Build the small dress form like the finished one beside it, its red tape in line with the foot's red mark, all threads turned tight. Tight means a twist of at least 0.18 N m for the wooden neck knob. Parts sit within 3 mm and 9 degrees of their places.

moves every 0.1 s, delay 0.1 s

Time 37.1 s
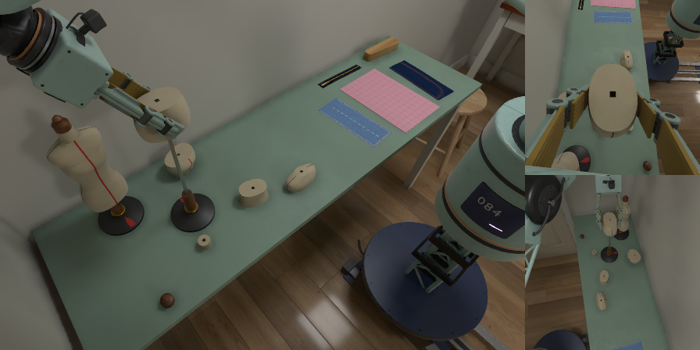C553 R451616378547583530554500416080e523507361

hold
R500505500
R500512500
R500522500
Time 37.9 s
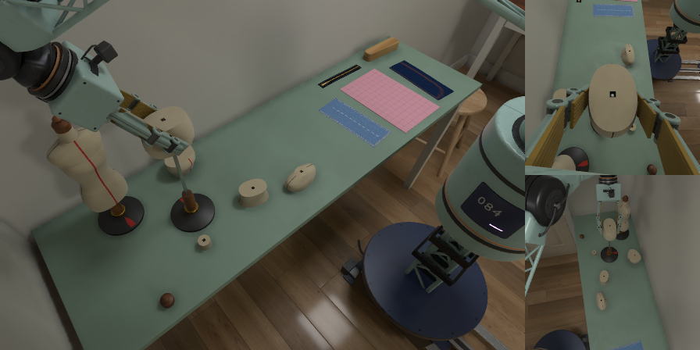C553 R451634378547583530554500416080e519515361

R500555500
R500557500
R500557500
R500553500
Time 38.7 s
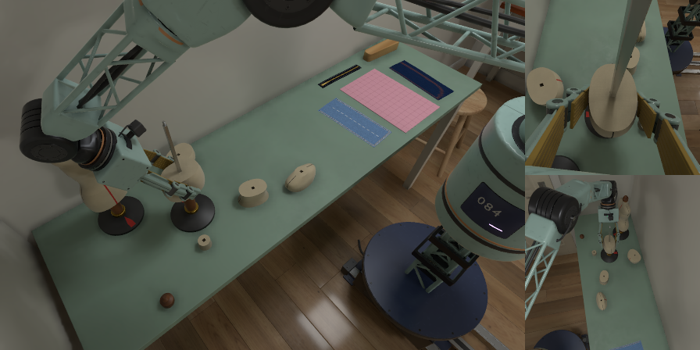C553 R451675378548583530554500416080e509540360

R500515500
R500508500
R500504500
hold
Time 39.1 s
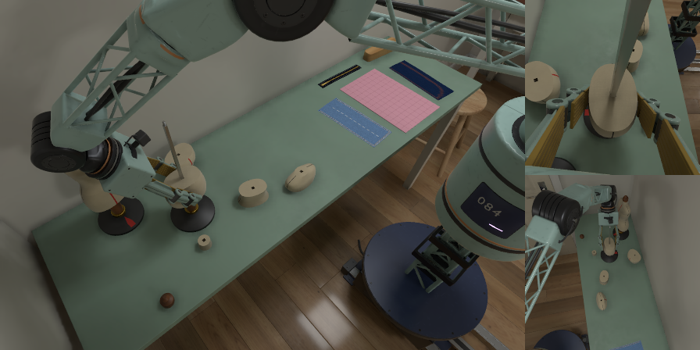C553 R451679378547583530554500416080e508542360

R500501500500500500519
hold
hold
hold
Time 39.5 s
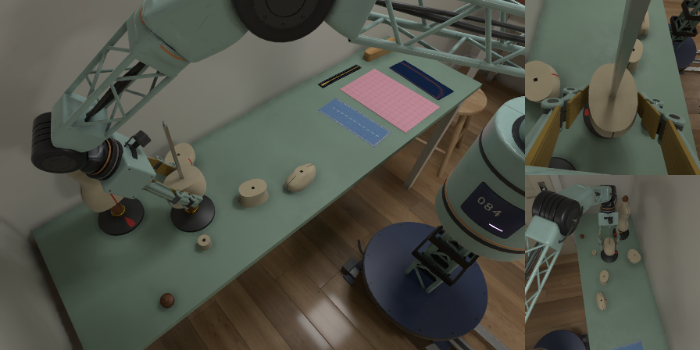C553 R451680378547583530554500416100e508543360

hold
hold
R501493501
R502484502
R504472502500501501500
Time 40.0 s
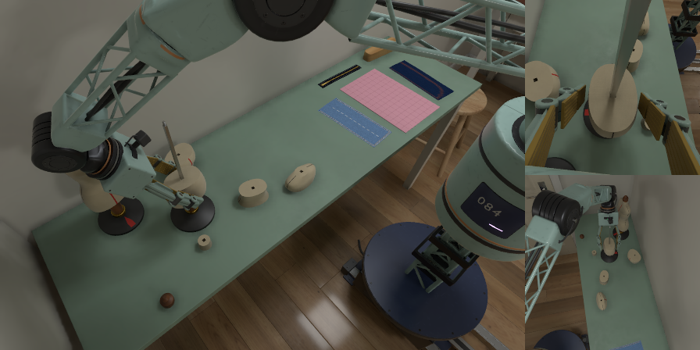C553 R451678378547583530554500416100e509540360

R505465503499501502500
R508457504498502503500
R511452506497503504481
R515452507496504506500
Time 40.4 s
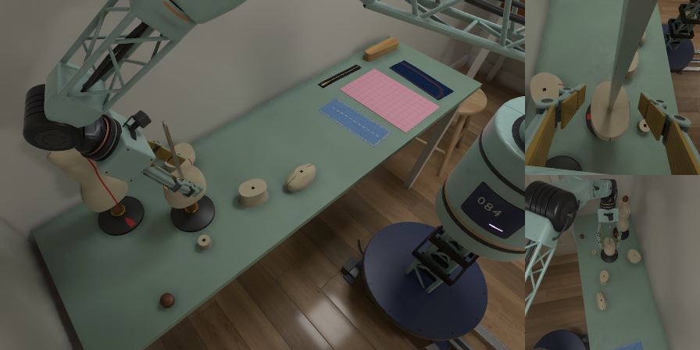C553 R454662379544585528553501415100e516521363

R520455507495505507500
R527467509494506509500
R532480511493507510500
R537496512493508511500
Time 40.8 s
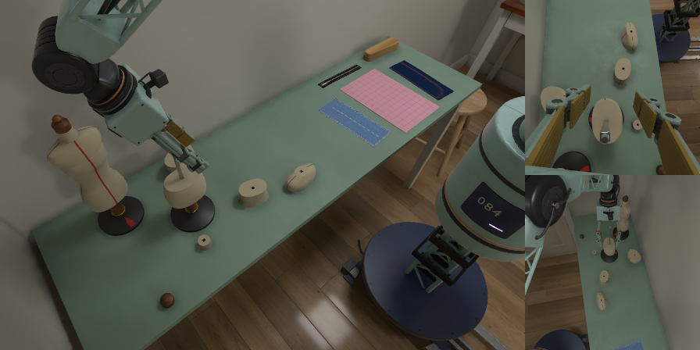C553 R463647383534592519547501412080e531494371

R540510511493508512500
R541524511493508513500
R537532511494507512500
R531538510495506510500
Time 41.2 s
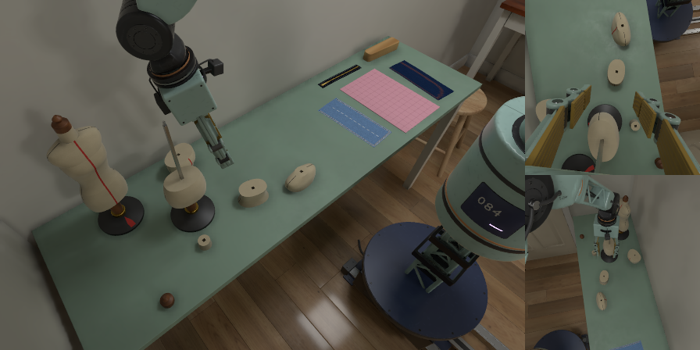C553 R480653388518598508537501407081e542479379

R526543508496505509500
R523546507497505508500
R520547506498504507500
R516544504498503505500
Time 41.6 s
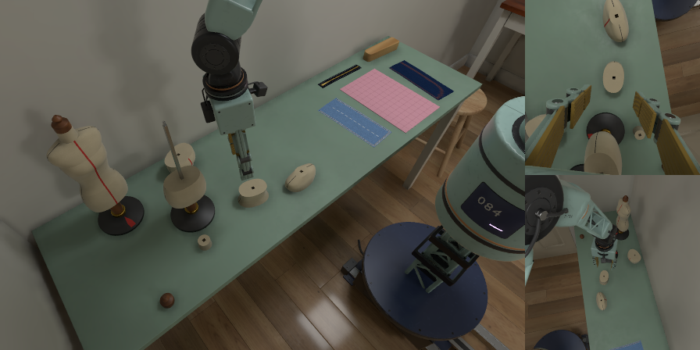C553 R491671391505600502529500404081e540483385

R512539503499502504500
R507530502
R504521501
R500512501
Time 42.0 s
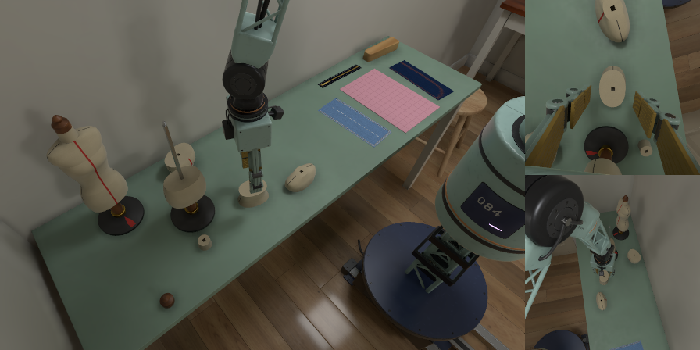C553 R495686393500600500527500404081e534491388

R500505500
hold
hold
hold
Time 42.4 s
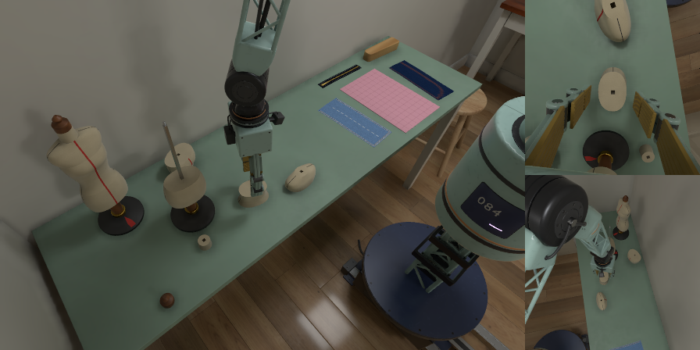C553 R495688393500600500527500404081e533492388

R499505500
R499511500
R500519500
R500522500
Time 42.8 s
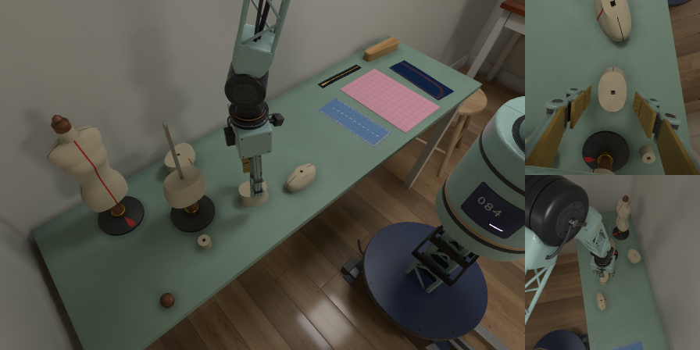C553 R495691393500600501527500404081e530496388

R500521500
R500517500
R501511500
R500506500
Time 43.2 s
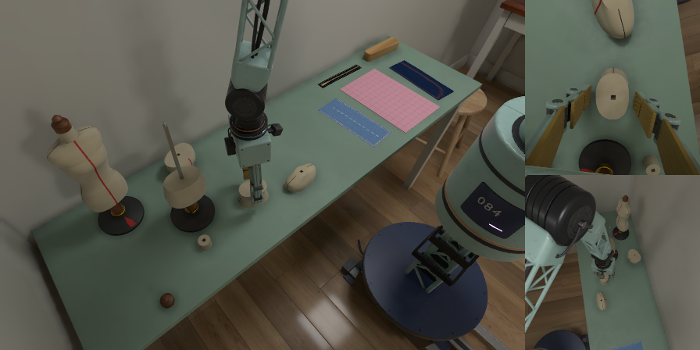C553 R495700393501600500527500404081e526502389

hold
R500501500
hold
hold
R500500500499500501465
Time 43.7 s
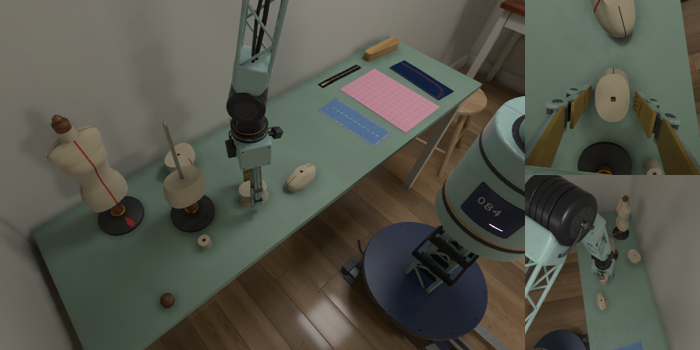C553 R495701393500600501527500404081e526502389

hold
R500500501500500500500
R500500500
hold
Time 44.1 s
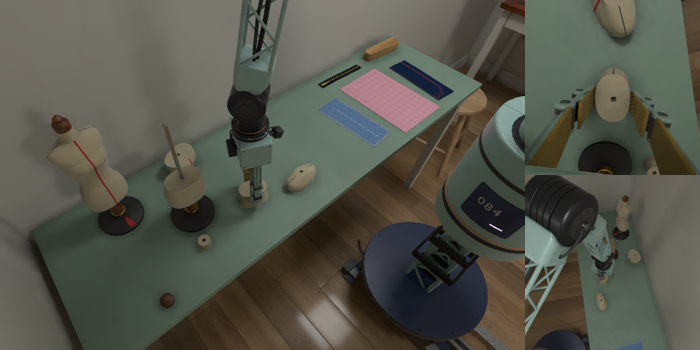C553 R495701393500600500527500404058e526502389

hold
hold
R500496500
R500489500
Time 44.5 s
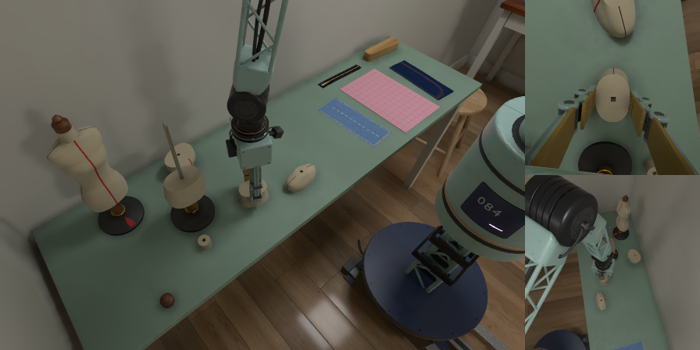C553 R495700393500600500527500404057e526502389

R498479499500499500500
R496470498
R494459497500498499500
R491451496500496499500
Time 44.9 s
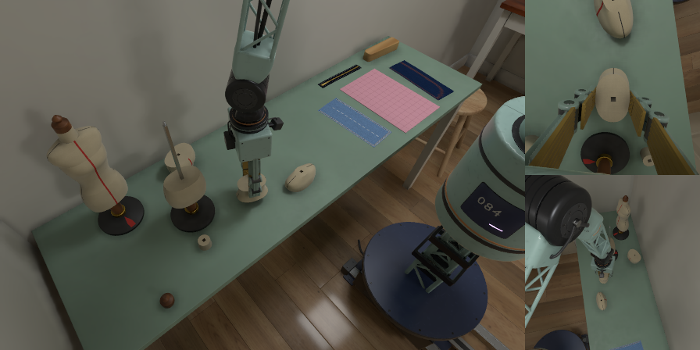C553 R494688392499600500529500404057e533492388

R489447495500495499500
R488447494500495499500
R487447494500495499500
R486447494500495500500
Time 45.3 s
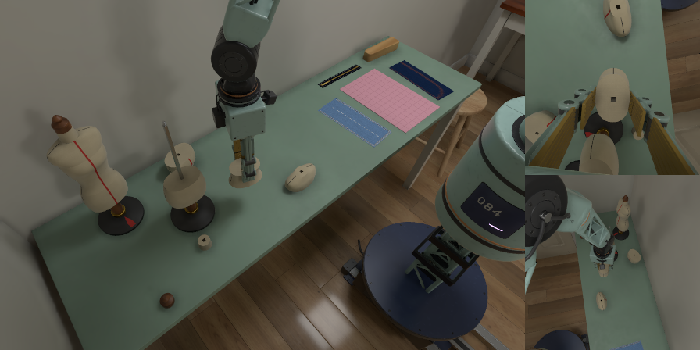C553 R489666390500600501536501407057e545477384

R486447494500495500500
R487447494500495500500
R487447494500495499500
R486448494500495499500
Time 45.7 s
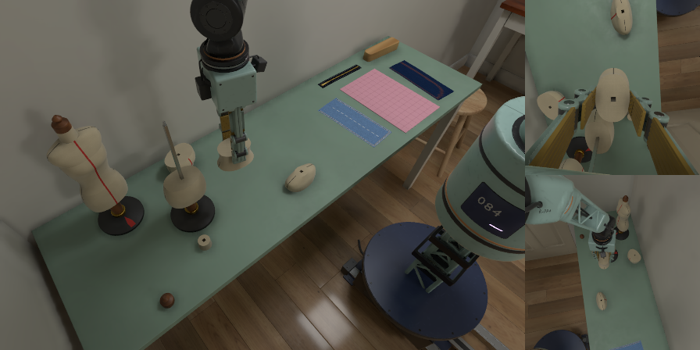C553 R484643387499600501542501409057e556465381

R486447494500495499500
R487448494500495500500
R487447494499494500500
R487449494499494500500
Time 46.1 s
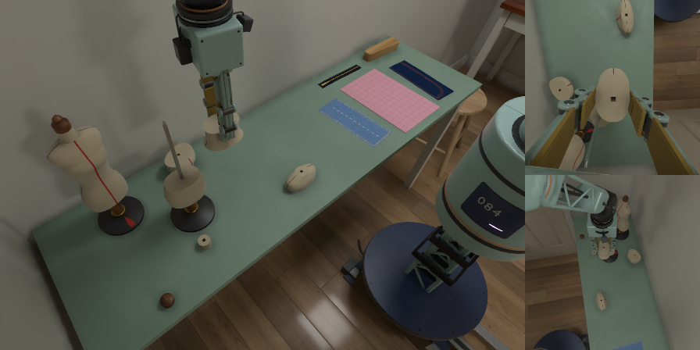C553 R478621385499600501549501413057e566457379

R488454495500496499500
R490463496500497499500
R492473497500497500500
R494482498500498500500
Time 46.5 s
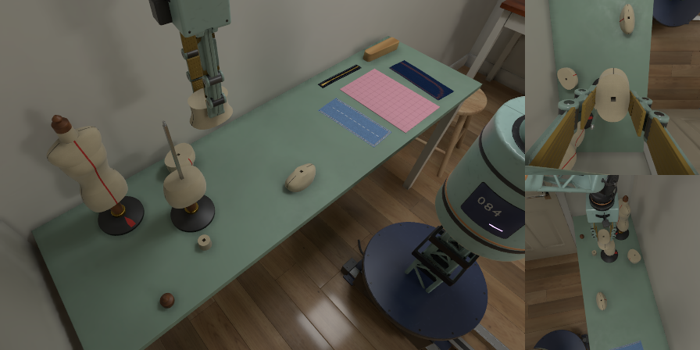C553 R474605383500600501554501416057e571453378

R497491499500499500500
hold
hold
hold
R494500499
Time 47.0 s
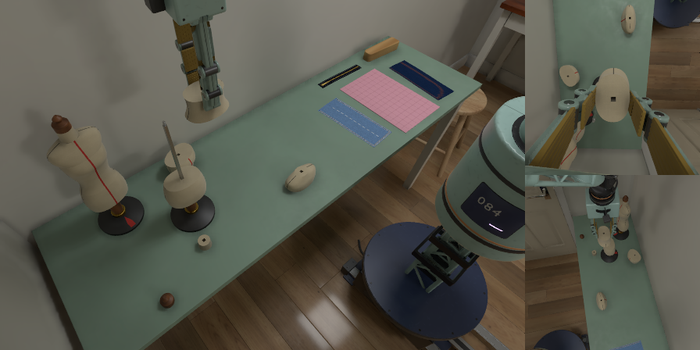C553 R473602382500600501555501416057e572453378

R487500497
R478501496
R473502496
R468501495499501501500
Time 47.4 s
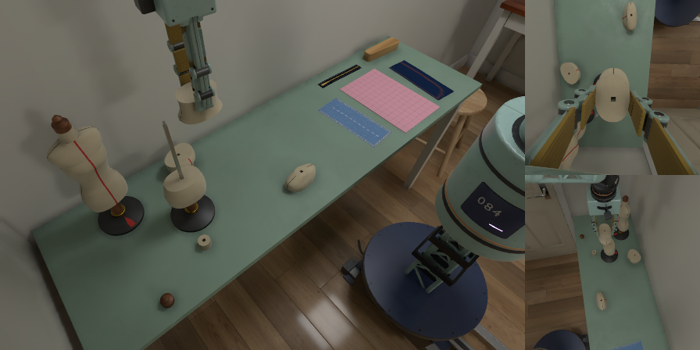C553 R467602381501600501555500416057e566457377

R466501494
R469501494
R475503495
R484504497
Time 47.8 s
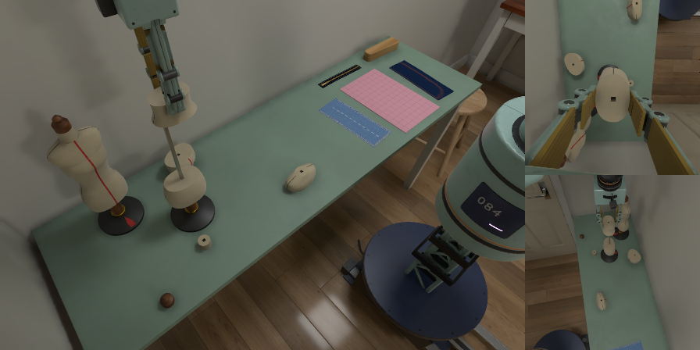C553 R454603379501600500554499416057e557465376

R490506499
R496507499
R499508500
R501509500
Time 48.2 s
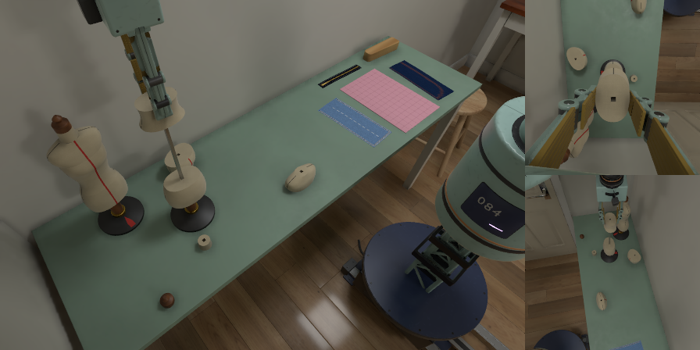C553 R450606378500600500554500416057e555466376

R500509500
R500507500
R500506500
R500505500
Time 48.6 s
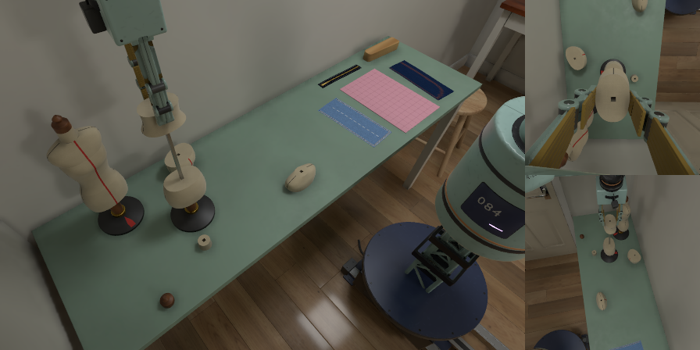C553 R450609378500600500554500416057e554467376

R500504500
R500503500
R500502500
hold
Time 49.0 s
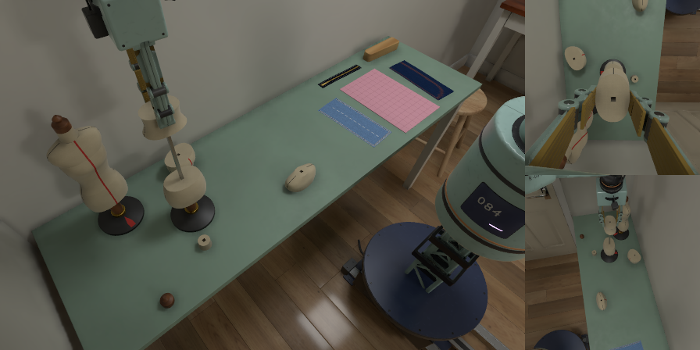C553 R450611378500600500554500416057e553468376

hold
R500505500
R500512500
R500520500
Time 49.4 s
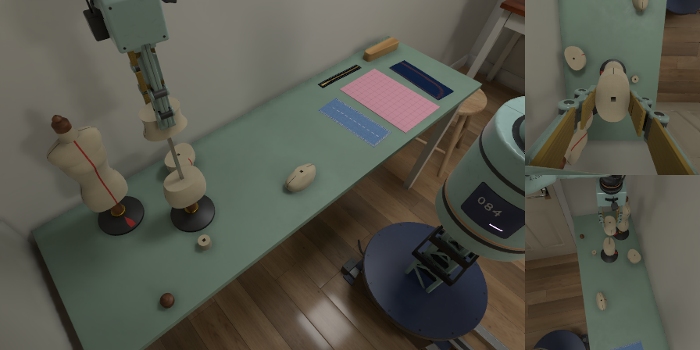C553 R450613378500600500554500416057e552469376

R500526500
R500534500
R500541500
R500546500
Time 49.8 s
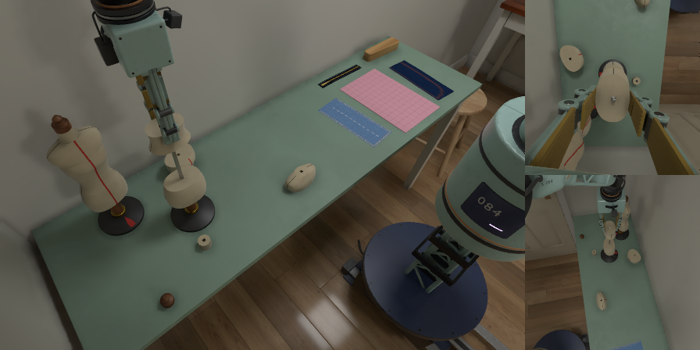C553 R450627378500600500554500416057e547474376

R500549500
R500548500
R501543500
R501534500
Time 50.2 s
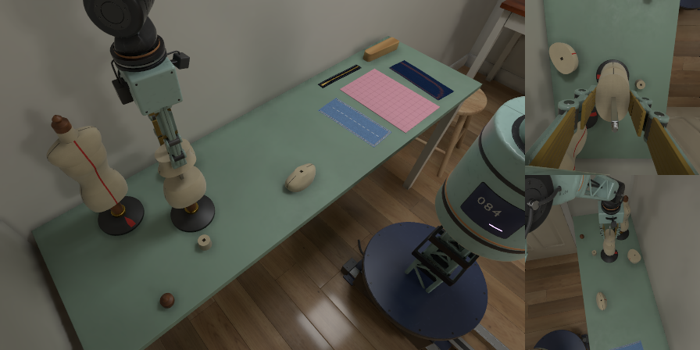C553 R450647378500600500554500416057e538484376

R500528500
R500520500
R500514500
R500506500
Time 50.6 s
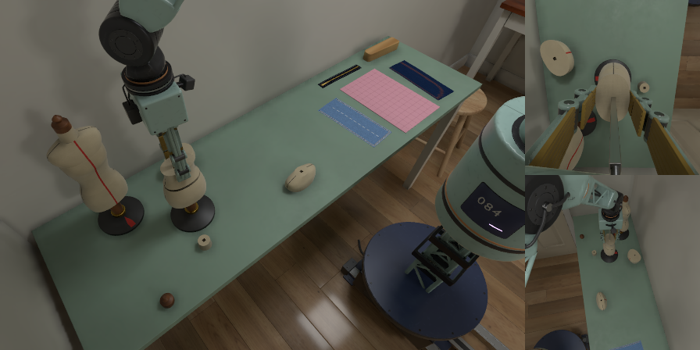C553 R450656378500600500554500416057e534489376

R500503500
hold
R500501500500500500519
hold
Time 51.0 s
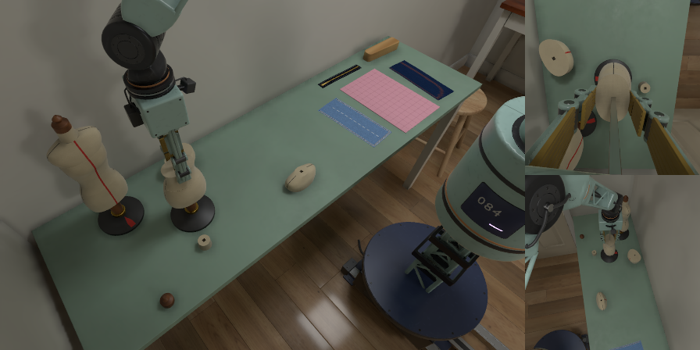C553 R450657378500600500554500416057e534489376

hold
hold
hold
hold
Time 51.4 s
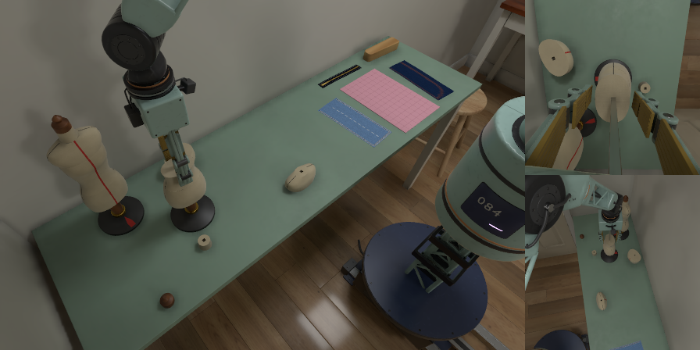C553 R450657378500600500554500416077e534489376

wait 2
R504494502
R508486505
R513477509
R517474514500502500540
R520478527500508499540
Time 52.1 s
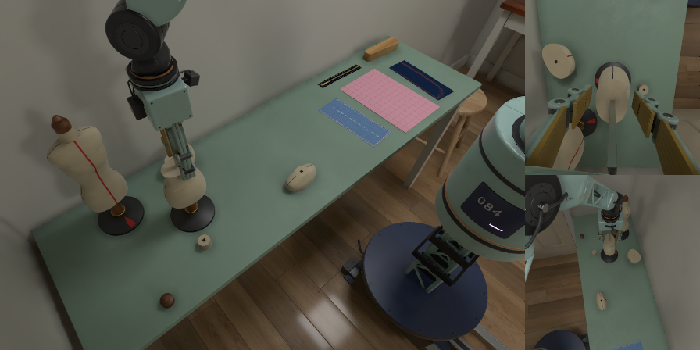C553 R454651381499600500554501416077e540482378

R520485540500513499540
R518493547499516499536
R516499547500517499500
R511503546500518499500
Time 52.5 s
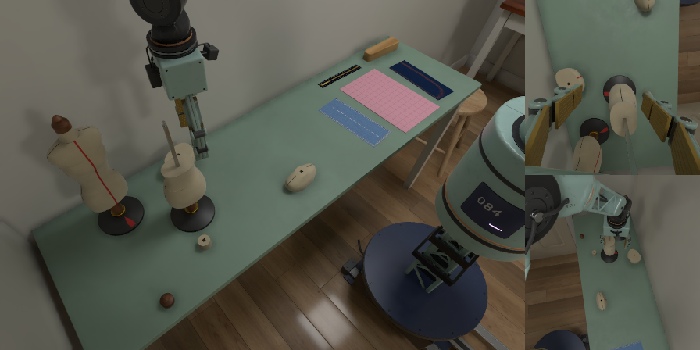C553 R462645397499600499537500407125e546476389

R506509543501518498500
R497517539501518498500
R487526533501517499500
R476534524501515500500
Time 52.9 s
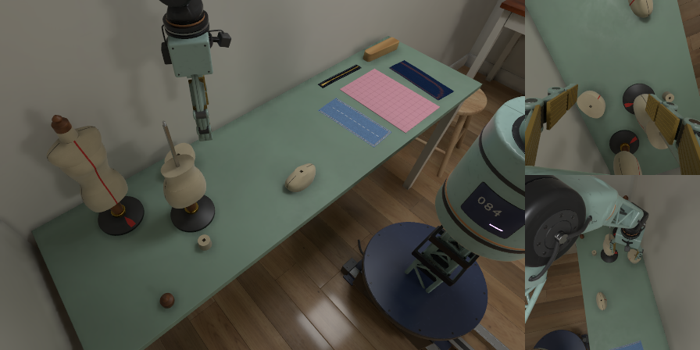C553 R463650414500600499511499401125e542483400

R470538516502513500500
R466540508502510501500
R465540503502508501500
R466540501501507502500
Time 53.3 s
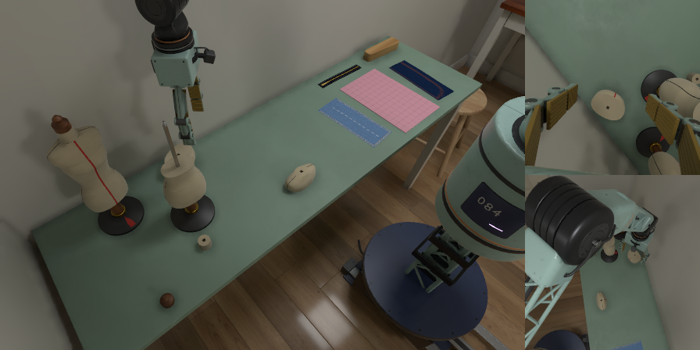C553 R450666421502600499493499400126e530501403

R467541500501507502500
R473539501501506502500
R480534500501504503500
R489525499
